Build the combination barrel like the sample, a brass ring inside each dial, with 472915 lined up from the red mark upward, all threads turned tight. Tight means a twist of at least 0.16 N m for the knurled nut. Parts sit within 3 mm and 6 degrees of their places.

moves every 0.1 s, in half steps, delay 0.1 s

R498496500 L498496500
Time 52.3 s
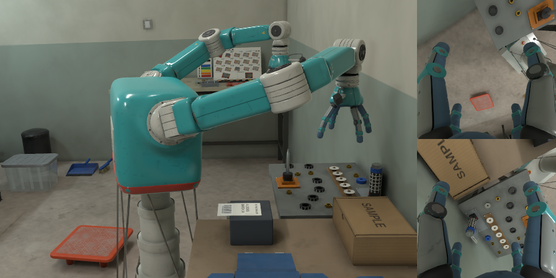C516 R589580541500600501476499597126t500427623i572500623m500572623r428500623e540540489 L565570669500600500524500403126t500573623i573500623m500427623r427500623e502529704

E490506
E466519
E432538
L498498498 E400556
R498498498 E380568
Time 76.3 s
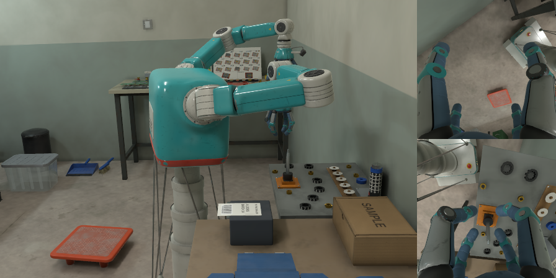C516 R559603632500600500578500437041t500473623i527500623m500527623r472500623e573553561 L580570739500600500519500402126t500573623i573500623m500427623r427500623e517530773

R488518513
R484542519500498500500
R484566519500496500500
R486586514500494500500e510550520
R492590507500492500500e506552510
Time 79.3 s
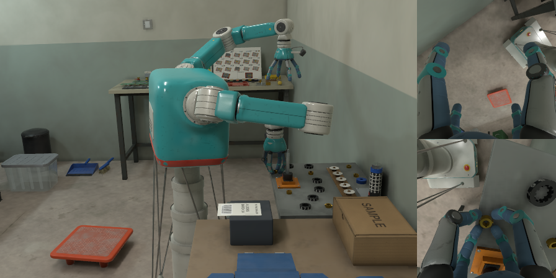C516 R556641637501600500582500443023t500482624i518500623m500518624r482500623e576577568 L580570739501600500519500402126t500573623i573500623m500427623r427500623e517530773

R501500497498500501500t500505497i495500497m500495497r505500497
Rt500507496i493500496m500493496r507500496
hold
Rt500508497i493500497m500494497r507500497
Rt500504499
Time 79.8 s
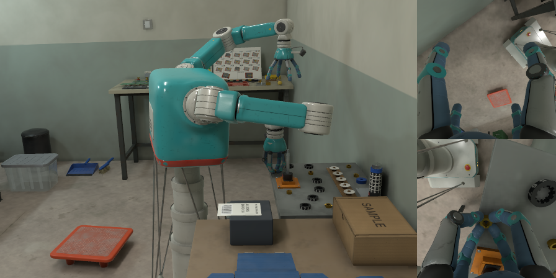C516 R556641636500600500582500443014t500485622i514500622m500513622r486500622e576577568 L580570739500600500519500402126t500573623i573500623m500427623r427500623e517530773

Ri493500497r507500497
R498492501t500504498
R498482501
R499460498500514500500
R500436494500538500500
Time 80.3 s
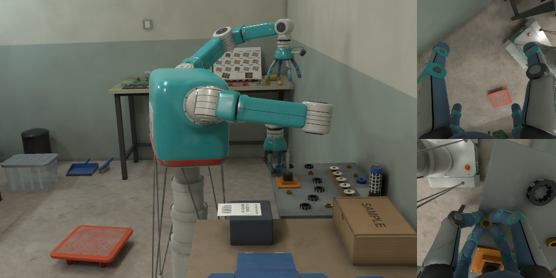C516 R556640637500600500582500443014t500485623i514500622m500513622r487500622e576576568 L580570739500600500519500402126t500573623i573500623m500427623r427500623e517530773

R500420489500564500500
R502418484500582500500
R504420479499590498500e494448474
R505426474499594498500e490444471
R506432467500594500500i493501497r507501497
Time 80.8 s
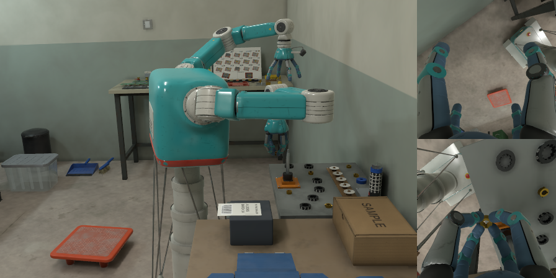C516 R557621633500600500536500407014t500485622i514500622m500513622r487500622e575565563 L580570739500600500519500402126t500573623i573500623m500427623r427500623e517530773

R507438458500594500500i493501496r507501496
R510450446500594500500i493502496r507502496
R513466432500594500500i493502497r507502497
R515482427500586500500i493502497r507502497
R515496431500570500500i493502497r507502497
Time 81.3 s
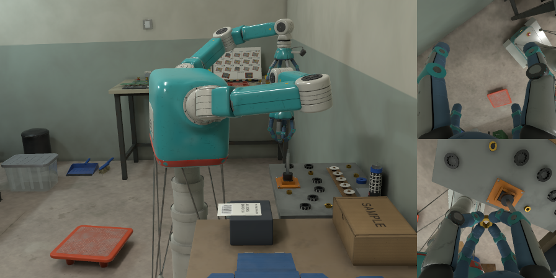C516 R560607620500600500452500412014t500485622i514500622m500513622r487500622e568554548 L580570739500600500519500402126t500573623i573500623m500427623r427500623e517530773

R509504449500544500500i493502497r507502497
R504508472498520501500i493502497r507502497
R502506488i493502497r507502497
Ri493502496r507502496
Ri493502496m500493496r507502496
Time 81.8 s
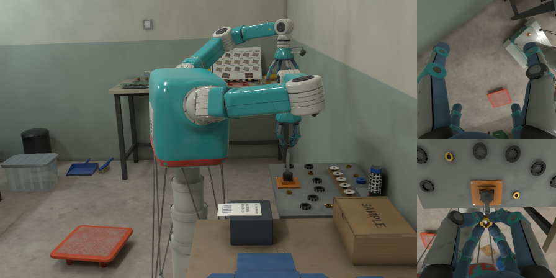C516 R563608609500600500424500435014t500485622i514500622m500513622r487500622e561553537 L580570739500600500519500402126t500573623i573500623m500427623r427500623e517530773

Rt500503498i493502496r507502496
Ri493502497r507502496
Ri493502497m500494497r507502497
Ri494502497r507502497
R497502499501496497500t500504499i493502497r507502497
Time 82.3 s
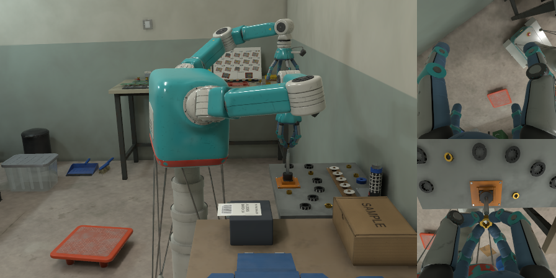C516 R563608609500600500424499435014t500485622i514500622m500512621r487500621e561554537 L580570739500600500519500402126t500573623i573500623m500427623r427500623e517530773

R497508499501494497500i493502497r507502497
R497514499500494500500i493502497r507502497
R498518501i493502497r507502497
R498518501500498500500i493502497r507502497
R497516499i493502497r507502497
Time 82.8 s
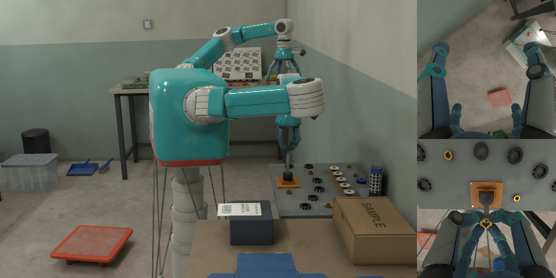C516 R563611609500600500427500432014t500485623i514500622m500512621r487500622e561555537 L580570739500600500519500402126t500573623i573500623m500427623r427500623e517530773

R497514499i493503497r507503496
R497514499i493503497r507503496
R500518500i493503497r507503497e502504504
R498524501i493503497r507503497
R498534501i493503496r507503497
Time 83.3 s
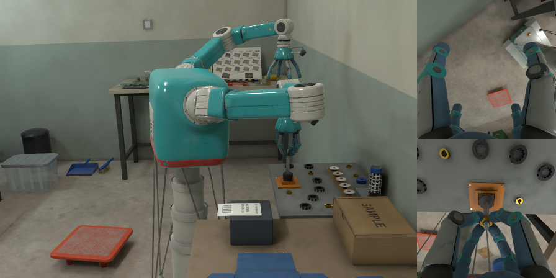C516 R563616609500600500427500432014t500485623i514500622m500512621r487500621e562558537 L580570739500600500519500402126t500573623i573500623m500427623r427500623e517530773

R497544499i493503497r507503497
R497550499i493503497r507503497
R498548501i493503497r507503497
R500534500i493503496r507503496
R499520498i493503496r507503496
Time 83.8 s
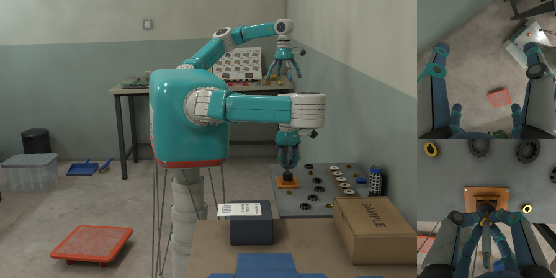C516 R563628609500600500427500432014t500485623i514500622m500513621r487500622e563565537 L580570739501600500519500402126t500573623i573500623m500427623r427500623e517531773

R498508501i493503496r507503496
Ri493503497r507503497
Ri493503497m500493497r507503497
Ri493503497r507503497
Rt500503499i495502498m500495498r505502498
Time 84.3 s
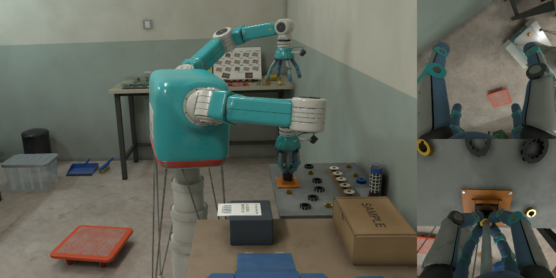C516 R563631609500600500427500432014t500485623i514500621m500513621r487500621e563567538 L580570739500600500519500402126t500573623i573500623m500427623r427500623e517531773

R499498498t500501499i498501499m500498499r502501499
R499500498t500499500i501500500m500501500r499500500
R498498501t500498500i502500500m500502500r498500500
R498492501t500497500i503500500m500503500r497500500
R498478501t500496500i504500500m500504500r496500500
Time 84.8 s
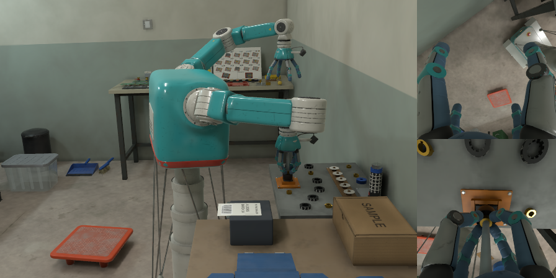C516 R563632609500600500427500432017t500484623i515500622m500514622r485500622e563567537 L580570739500600500519500402126t500573623i573500623m500427623r427500623e517531773

R497456499t500488500i513500501m500513501r487500501
R499420498t500488500i513500501m500514501r487500501
R500394496r489500501
R499404483t500496500
R501432461m500503500e460452465
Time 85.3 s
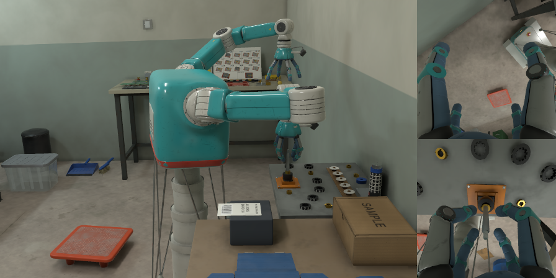C516 R563616609501600500427501431043t500471623i528500623m500527623r472500623e561558536 L580570739500600500519500402126t500573623i573500623m500427623r427500623e517531773

R505476422
R507512391i501500500
R507536374
R507540374
R509550380
